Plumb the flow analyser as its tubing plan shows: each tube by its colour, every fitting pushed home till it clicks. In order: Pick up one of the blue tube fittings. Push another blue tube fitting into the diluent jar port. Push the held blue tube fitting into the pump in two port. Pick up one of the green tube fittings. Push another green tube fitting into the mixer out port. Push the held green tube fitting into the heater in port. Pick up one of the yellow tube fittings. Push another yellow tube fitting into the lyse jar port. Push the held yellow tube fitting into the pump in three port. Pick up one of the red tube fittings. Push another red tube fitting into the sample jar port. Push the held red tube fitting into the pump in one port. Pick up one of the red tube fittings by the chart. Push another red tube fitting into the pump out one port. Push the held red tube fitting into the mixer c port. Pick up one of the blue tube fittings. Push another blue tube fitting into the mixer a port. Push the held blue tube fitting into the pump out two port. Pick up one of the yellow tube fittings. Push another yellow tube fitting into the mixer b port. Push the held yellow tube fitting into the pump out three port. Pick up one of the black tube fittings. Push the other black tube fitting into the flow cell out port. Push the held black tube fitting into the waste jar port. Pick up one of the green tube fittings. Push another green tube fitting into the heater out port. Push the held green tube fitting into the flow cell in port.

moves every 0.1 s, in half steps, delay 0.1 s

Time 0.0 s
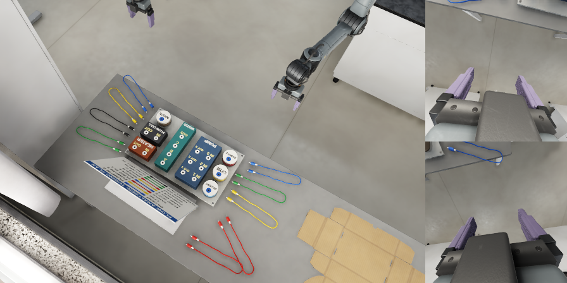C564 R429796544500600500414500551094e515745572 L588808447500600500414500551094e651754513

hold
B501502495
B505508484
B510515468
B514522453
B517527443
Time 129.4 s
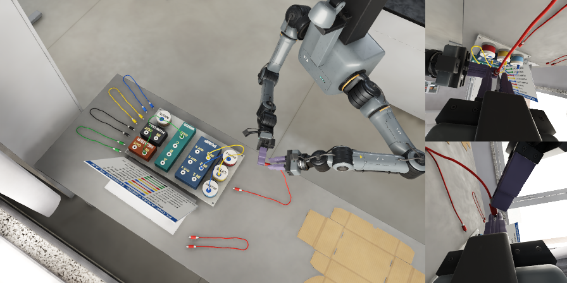C564 R565836386481500402500400500004e588870523 L574833385419557515482500402021e706797375

R503502516 L501494464
R503502518 L474508451500502500500
R500500512 L454524442500504500500
R498498504 L446534440500504500500
R500498500 L448548448500504500500e441484484
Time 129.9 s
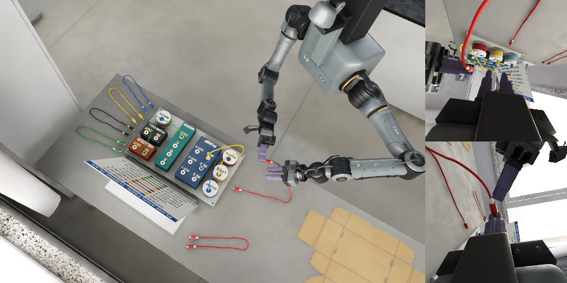C564 R565836390481500402500400500004e588871526 L567836372420557517479500402021e697794372

L459566464
L467576477500502500500
L474586489500502500500
L478572493500502500500
L486552495500502500500
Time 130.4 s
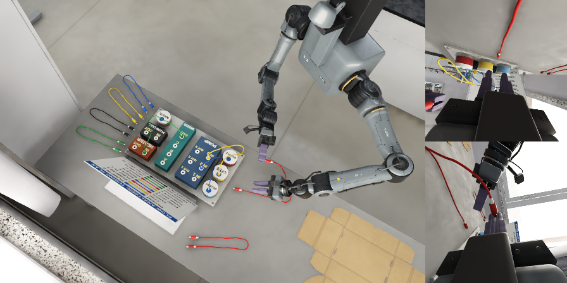C564 R566836390481500402500400500004e588871526 L558856366421558520476501403021e684795369

L494530496
hold
L500502500
hold
hold
L490504502
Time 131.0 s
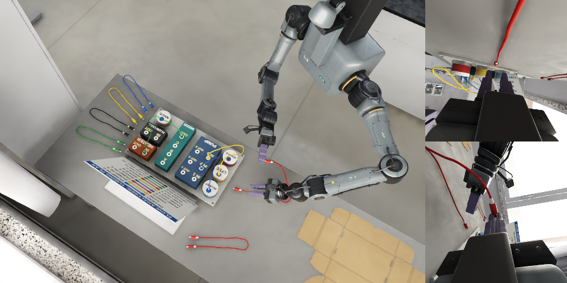C564 R566836390481500402500400500004e588871526 L557860365421558520475501403021e682796369

L478508507
L460514512
L450518512
L452522512
L460524510498498502500
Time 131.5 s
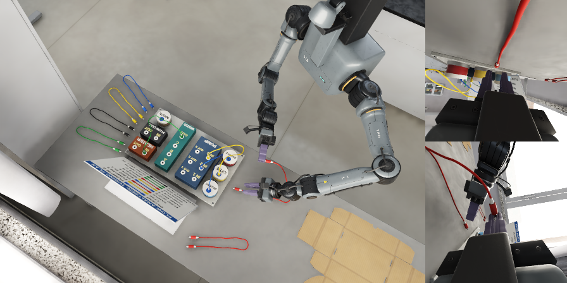C564 R565836390481500402500400500004e588871526 L547864367421558521475501403021e672797368

L476524507e470502499
L488520504500500500500
L496514500
L498508500
hold
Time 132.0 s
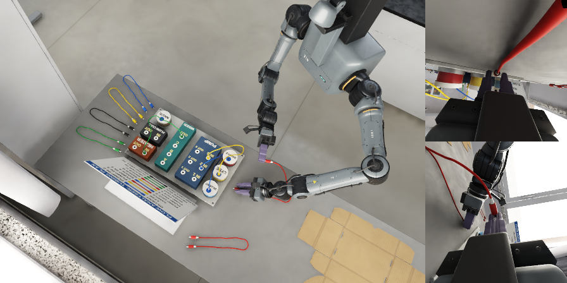C564 R566836390481500402500400500004e588870527 L543869369420557520476500403021e667798368

hold
L500500500500500500479
hold
hold
hold
hold
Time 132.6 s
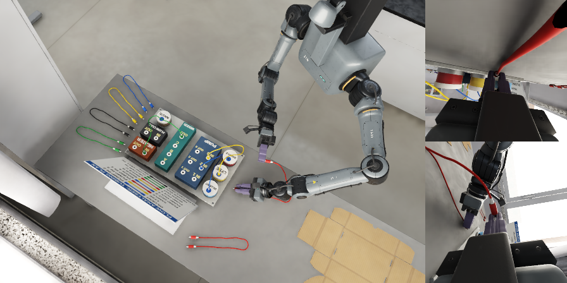C564 R566836390481500402500400500004e588870527 L542869369420557520476500403011e666798368

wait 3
R500490500 L500488500
R500480500 L500472500
R500468500 L502448500
R500460498 L504428504
R500450498 L504410508
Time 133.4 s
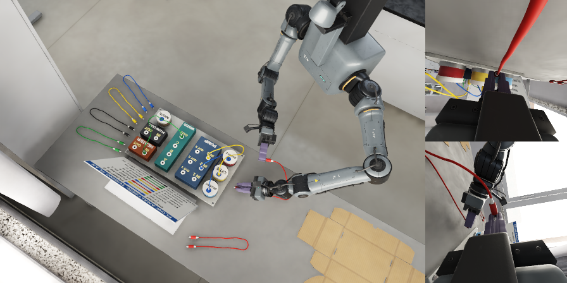C564 R566831390481500402500400500004e587869524 L543861369420557520476500403011e670794368

R500444500 L507396514
R498440500 L509388518
R498440500e465480479 L509386518
R500438500e463478479 L509386518e516460505
R500442500e477476479 L509386518
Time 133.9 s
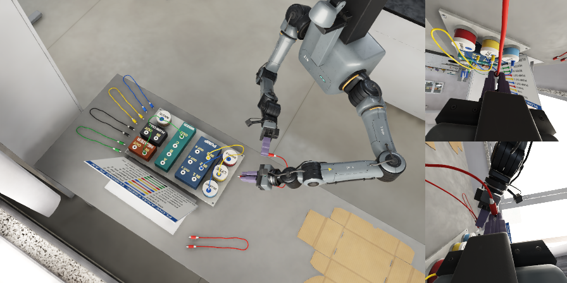C564 R566815390481500402500400500004e580864519 L545831373420557520476500403011e676785369

R502448500e473474483 L511390518
R500458500e466474489 L511402514
R498466500e476480491 L506424512
R500474500e490486490 L502450508
R502488500 L502478504
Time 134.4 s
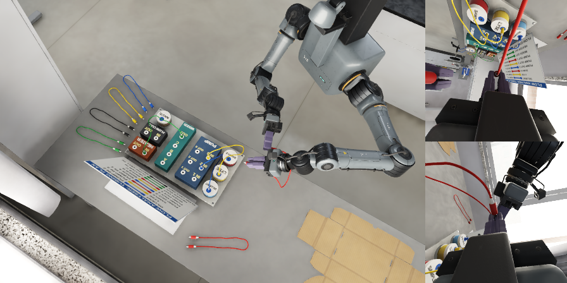C564 R565803390481500402500400500004e574858515 L547805377420557520476500403011e677778371

L500494502
hold
hold
hold
hold
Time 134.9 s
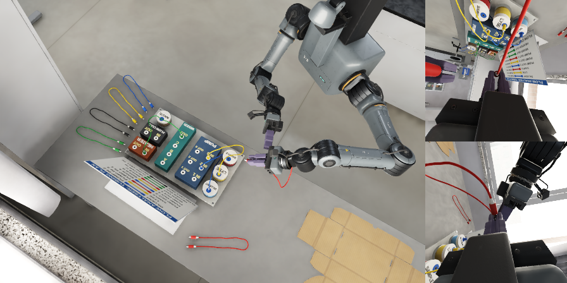C564 R566802390481500402500400500004e574858515 L548803377420557520476500403011e677777371

R500500500
B500500499
B502498491
B505494475
B507490458
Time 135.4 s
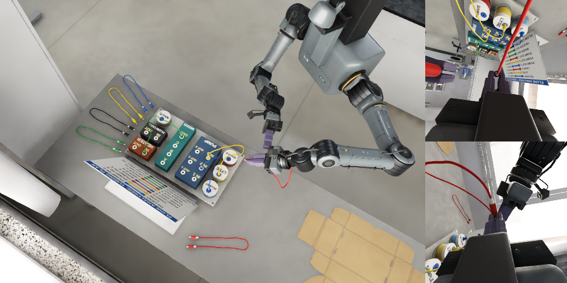C564 R563802391479500402500400500004e573858518 L545804379421557522474500404011e671777371

R492500504500500500500 B509488446
R496500504 L496500504 B510487442
B510488446
B508490457
B505494473
